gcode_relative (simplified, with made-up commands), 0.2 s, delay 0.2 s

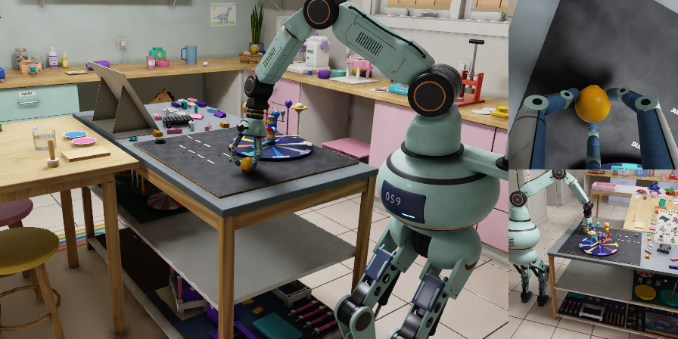R 233 -483 803, 23 13 -96, -4 -99 -14, 47, tips 0 -32 146, 27 15 146, -27 16 146. Base. Camera 1121 776 1331, -55 -76 -34, -81 58 2

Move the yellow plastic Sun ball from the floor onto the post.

G91 G1 X0.2 Y0.6 Z1.1 A-3.7 B7.0 C0.3 S31.7
